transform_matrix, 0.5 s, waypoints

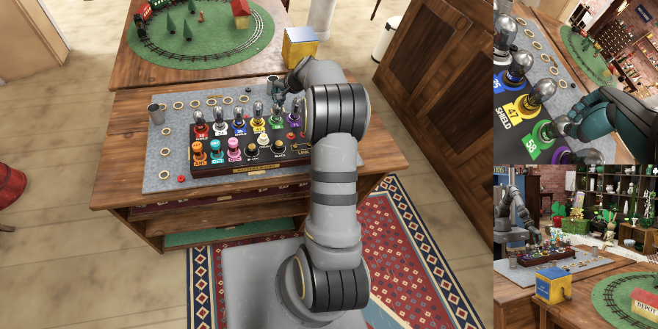R 628 -56 154, 2 0 -100, 97 25 2, 11, tips 12 29 104, 18 52 106, 3 54 106. Base. Head -9 56. Camera 7 148 725, 55 -8 -83, -15 -99 0
matrix: -0.249 0.968 0.018 0.628 0.968 0.249 -0.001 -0.056 -0.006 0.017 -1.000 0.154; gripper: 0.011; thumb: 0.012 0.029 0.104; index: 0.018 0.052 0.106; middle: 0.003 0.054 0.106
base: 0.000 0.000 0.000
head: -0.150 0.980

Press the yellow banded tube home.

matrix: -0.259 0.966 -0.004 0.628 0.966 0.259 0.000 -0.005 0.001 -0.004 -1.000 0.192; gripper: 0.008; thumb: 0.013 0.029 0.105; index: 0.018 0.050 0.105; middle: 0.004 0.049 0.105
